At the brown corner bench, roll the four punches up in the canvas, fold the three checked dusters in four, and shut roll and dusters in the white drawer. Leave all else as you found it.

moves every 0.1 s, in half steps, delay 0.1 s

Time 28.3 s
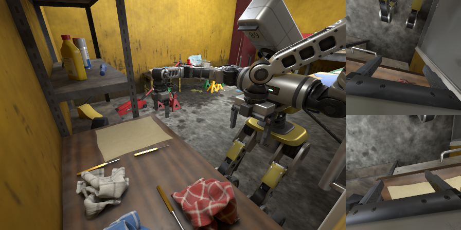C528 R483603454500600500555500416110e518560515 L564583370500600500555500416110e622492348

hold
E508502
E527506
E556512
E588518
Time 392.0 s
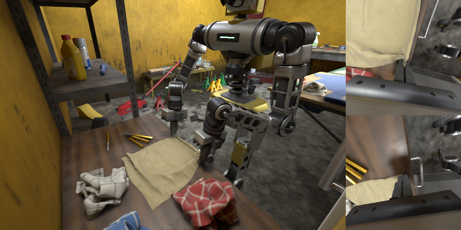C528 R499610410494598483584514553002e508575488 L527610368483599501584514552002e601581386

hold
hold
L500498500500500500514
L500496500500500500522
L499490497499500502500
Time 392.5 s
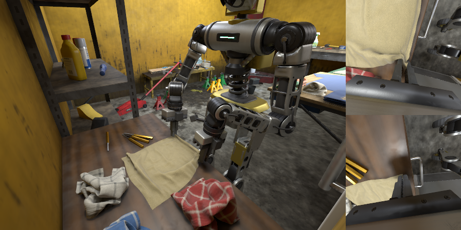C528 R499610409494598483583514553002e508575488 L527610368483599501584514552023e601581385

L502482492495500504500
L505470484492500505500
L506462478493500503500e503496480
L506462478495500504500e499496478
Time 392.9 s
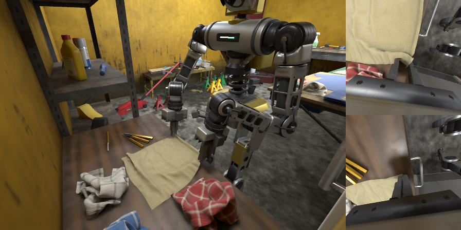C528 R499610409494598483583514553002e508575488 L527604365480598497584519551024e602581383

L506470483496500502503
L504484490
hold
hold
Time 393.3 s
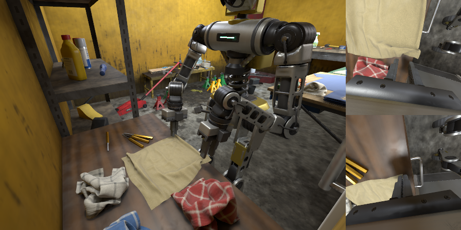C528 R499610409494598483583514553002e508575488 L528599362479598495584521551027e601580381

L500500500
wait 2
L493506503500498496500
L488512504502498489500
L484520507503496483500
L483526508503496480500
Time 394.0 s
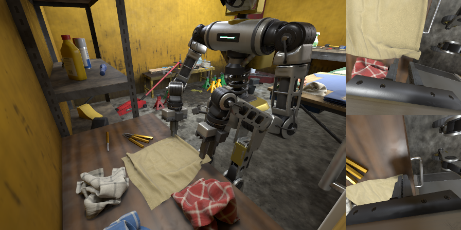C528 R499610409494598483583514553002e508575488 L527601363483598495584517552027e598580381

L488530509503496483500
L492532505502496489500
L498528503
L499522502
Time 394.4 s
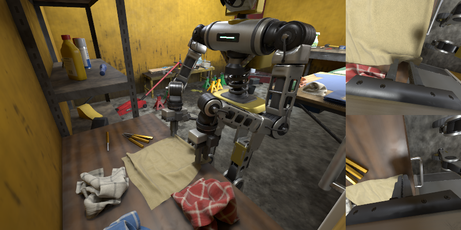C528 R499610409494598483583514553002e508575488 L524607364495600497584506555027e592580381

L500512500
L500504500500500500497
L500500500500500500509
hold
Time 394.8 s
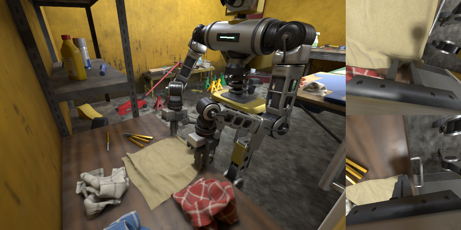C528 R499610409494598483583514553002e508575488 L524610364495600497584506555024e593580382

hold
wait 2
L500500500500500500490
L500500500500500500490
L500500500500500500491
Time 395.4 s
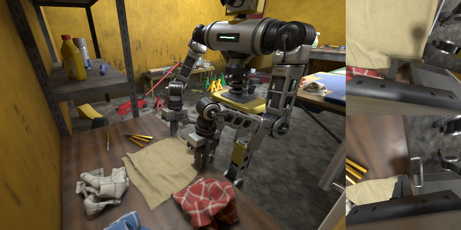C528 R499610409494598483583514553002e508575488 L524610364495600497584506555019e593580382

L500500500500500500492
hold
L500500500500500500495
hold
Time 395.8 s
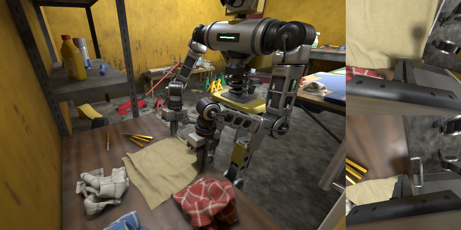C528 R499610409494598483583514553002e508575488 L524610364495600497584506555000e593580382

hold
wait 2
L502496497
L505490491501500498500
L507488488
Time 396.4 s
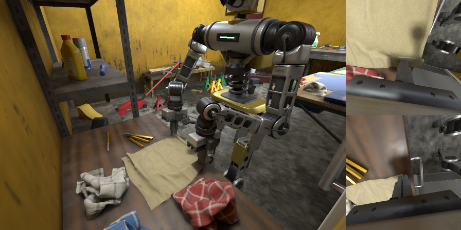C528 R499610409494598483583514553002e508575488 L525610364495600497584506555000e593580382

L509490485
L512494481
L512498481
L513502480
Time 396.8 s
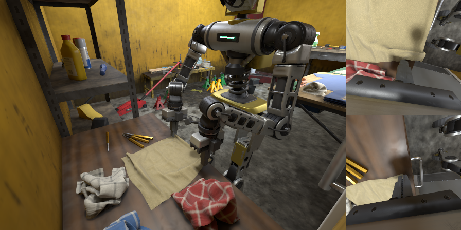C528 R499610409494598483583514553002e508575488 L527608360496600497584505555000e593580380

L513504480
L510506480
L507506485
hold
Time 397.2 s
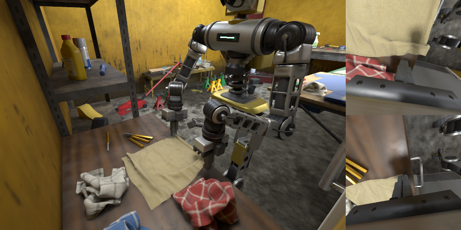C528 R499610409494598483583514553002e508575488 L529609356496600497584505555000e595580378

L501500498
hold
hold
L497496517501502498500
L492494532e491500506
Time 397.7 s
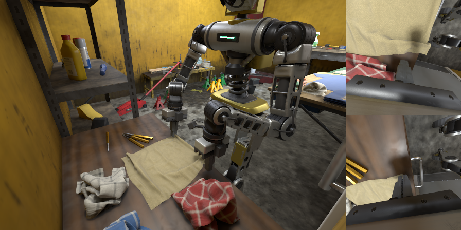C528 R499610409494598483583514553002e508575488 L529609356496600497584505555000e596580378

L490504536501500498500
L493514531
L498512518
L500504504
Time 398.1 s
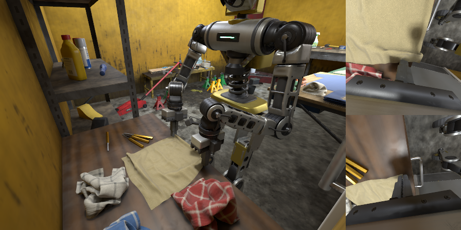C528 R499610409494598483583514553002e508575488 L528610363497600498584503554000e595580380

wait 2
L500500500
L500502500
L500504500
L500506500
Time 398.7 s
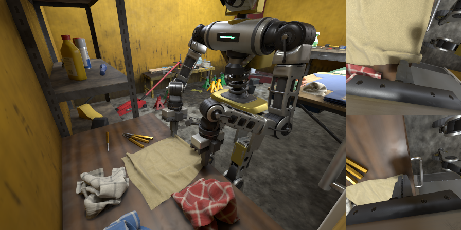C528 R499610409494598483583514553002e508575488 L528611363497600498584503554000e595580381

L500506500
L500504500
L500504500
L502506497
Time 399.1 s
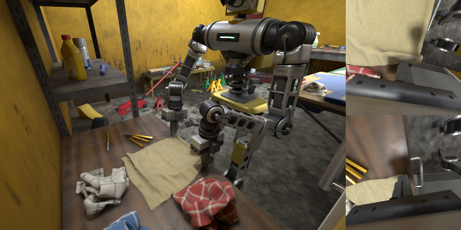C528 R499610409494598483583514553002e508575488 L528611363497600498584504554000e595580381

L504506493
L508506486
L510506483
L512506481
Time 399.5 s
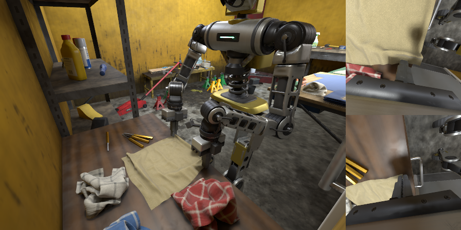C528 R499610410494598483583514553002e508575488 L529611361497600498584504554000e596580380

L512506481
L512506481
L512506481
L512506481
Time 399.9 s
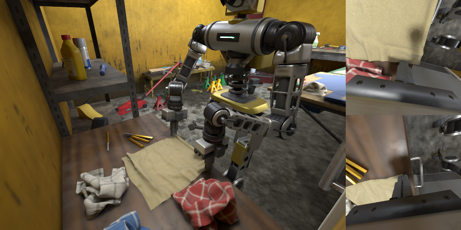C528 R499610410494598483583514553002e508575488 L530611358496600498584504554000e597580379

L513506482
L512506484
L507506488
L505506491
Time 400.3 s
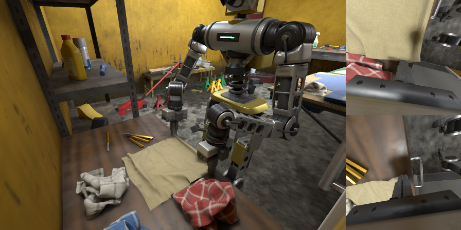C528 R499610409494598483583514553002e508575488 L532611355496600499584504554000e599580378

hold
hold
hold
R499498502502500501517 L504496498
R497492501502500501520 L501484498497500501510
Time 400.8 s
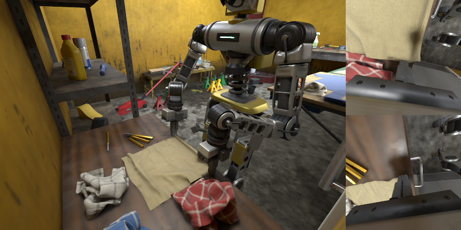C528 R499610410494598483583514553004e508575488 L532611354497600499584504554000e599579377

R497474498500498504500 L493462496493500512508
R496456500498496511500 L486442492488500523500
R493452500499496513500 L480436487485500528504
R488456500502494513500 L476440485486500527507
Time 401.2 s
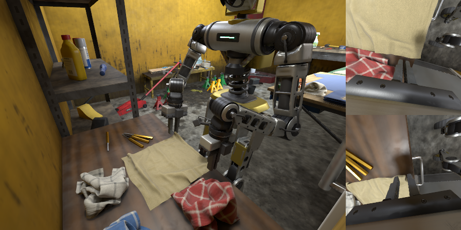C528 R499605410490598483582518554022e506574487 L531604353488599494583514554006e600579377

R483468501504484512500 L474450484490500520500
R479480504507472511503 L473458483494500513503
R471488508508468510500 L467462482496500510500
R463490510508468510500 L464466478496500510500
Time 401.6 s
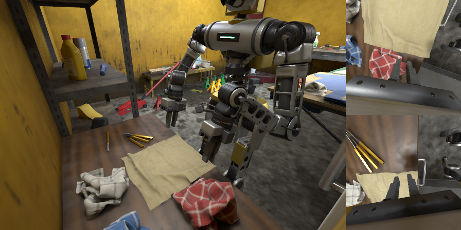C528 R495597410483597484573524564022e501571486 L525592350472595486580531552016e598579376

R456492510509468512500 L459472475496500510500e471492478
R453496511509470512500 L457478474498500511504
R458498512506476509500 L464486478498500508500
R467498508504482505500 L472492485499500506500
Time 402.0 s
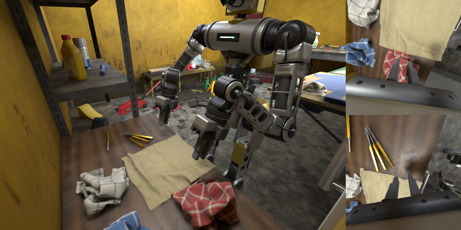C528 R486596412478596486553524581025e494566488 L517586345466593484577538551020e591577372

R483498504 L484498492498500503500
R494500501502498501500 L495500497
hold
hold
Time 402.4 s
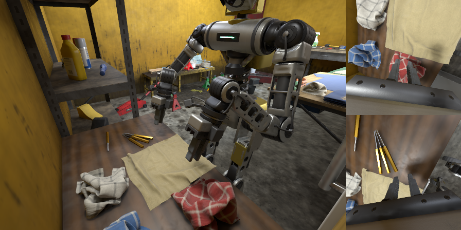C528 R482595413477596486546523586025e491564490 L513585342463591483576540551020e589577371

B501500500
B510500500
B524500500
B535500500
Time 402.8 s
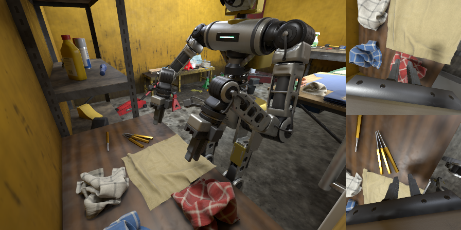C528 R478595411477596486546524586025e487564488 L510584340463591482576541551020e585577369

B536500500
B525500499
hold
hold
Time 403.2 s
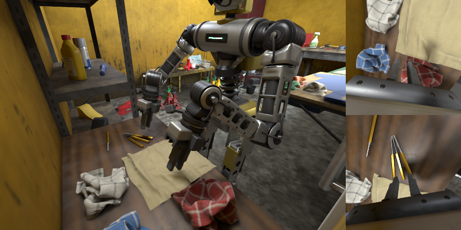C528 R468596405477596486546523586025e478564482 L499585334463591483576540551020e576577363

hold
hold
hold
hold
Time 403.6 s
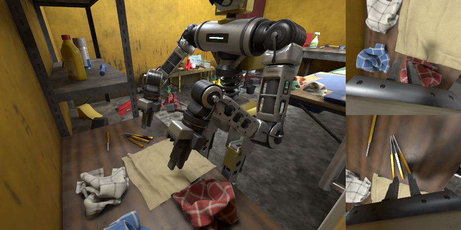C528 R469595406477596486546523586025e478564482 L500585335463591483576540551020e576577363

R510506499502498497500
R519512495504498493500
R528520493506496490500
R529528494508496486500
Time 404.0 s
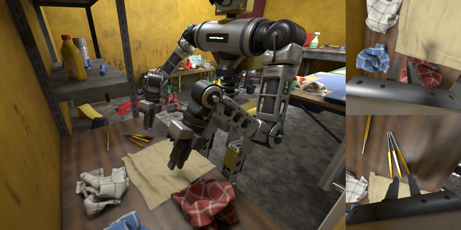C528 R472598405482598489545519587025e479565480 L500585335463591483576540551020e576577363

R526536495509494485500
R521538496510494487500
R514532497509494489500
R508522498505496491500
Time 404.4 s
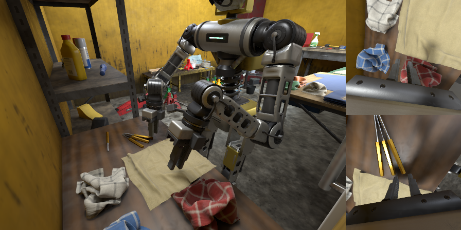C528 R477606404492600495543508590025e481566477 L500585335463591483576540551020e576577363

R503512499
hold
R500500500500500500500
hold
R500500500
R500508500502498497500
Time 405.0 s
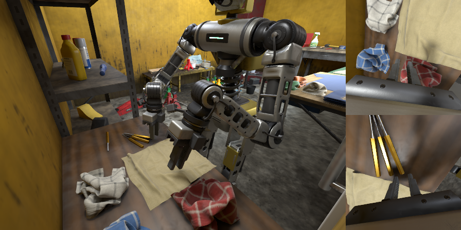C528 R477607404494600496542506590025e482566477 L500585335463591483576540551020e576577363

R502518501503498495500
R501516503502498497500
R497512505502498497500
R489506507
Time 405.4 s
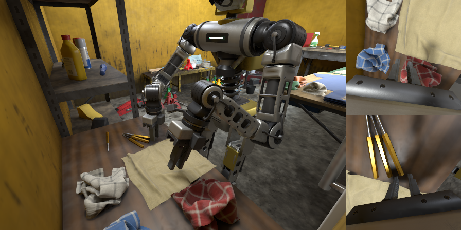C528 R478610404497600498541503591025e482566477 L500585335463591483576540551020e576577363

R479502511
R468500518
R461500521
R463502517
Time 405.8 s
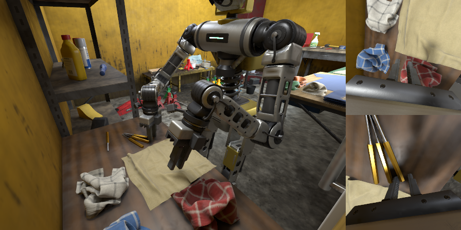C528 R472611407497600498541503591025e480565480 L500585335463591483576540551020e576577363

R473500514
R485500509
hold
hold
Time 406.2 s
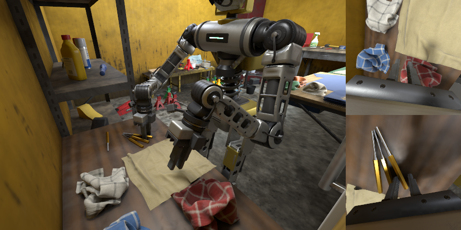C528 R467611410497600498541503591025e478564482 L500585335463591483576540551020e576577363

hold
hold
R500500500500500500475
hold
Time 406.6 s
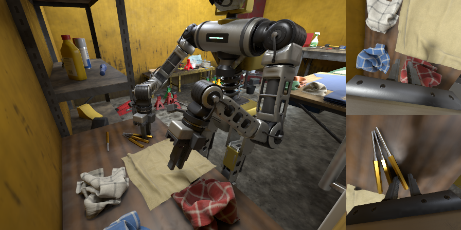C528 R467611410497600498541503591025e478564482 L500585335463591483576540551020e576577363

hold
hold
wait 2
R502484497498498503500 L501494479497498498500
R505468491496500507500 L503488457493498496500
